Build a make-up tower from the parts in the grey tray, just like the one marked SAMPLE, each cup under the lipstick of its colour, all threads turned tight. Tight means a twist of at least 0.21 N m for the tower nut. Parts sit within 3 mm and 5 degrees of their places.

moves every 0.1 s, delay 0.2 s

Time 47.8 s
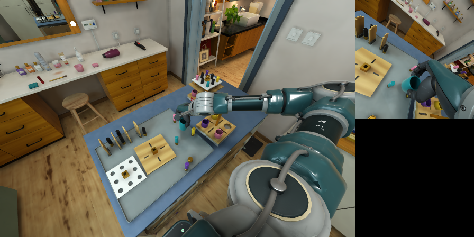C549 R513625361500600501457499590037t515520624i524571625m506572625r489543556l478542551e604553302 E461548

R534485518500523500500t502517497m500492498
R535484516501523499500t501516497i499492499
R537484514501524499500t501515497m500493498
R538485513500524499500t501516497
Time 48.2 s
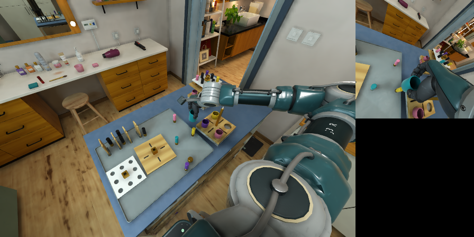C549 R527619369499600500490500599037t515520624i524571625m506572625r489543556l478541551e607552298 E461548

R540485512500524500500t501514497i499493498e487507519
R540485509500523500500t500512498m500494498e487508519
R542485508501523499500i499494498
R542486507500523499500i499494499
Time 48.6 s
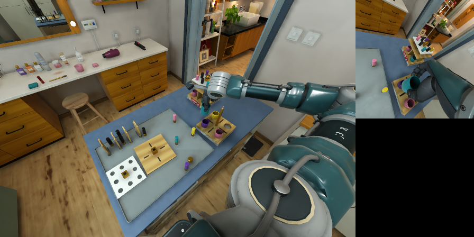C549 R545610375499600500528500596037t515519624i524571625m506572625r489543556l478541551e610551293 E461548

R543489507500524500500t501516497i499492499m500493498
R543493506500524500500
R543500506500524499500
R543508506500523499500t501514497i499493498
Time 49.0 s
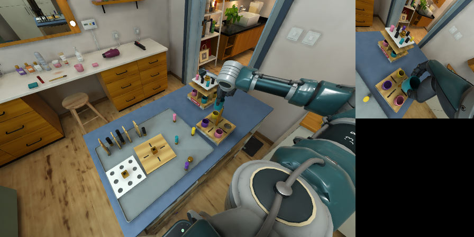C549 R560607377499600500556500583037t515519624i524570626m506572625r489543556l478542551e611550290 E461548

R541520506500522500500
R539533505500521500500t500513498i499494499m501494499
R531545503501517499500t501514498i499493499
R521552501501511499500t501518496i499491498m500492497
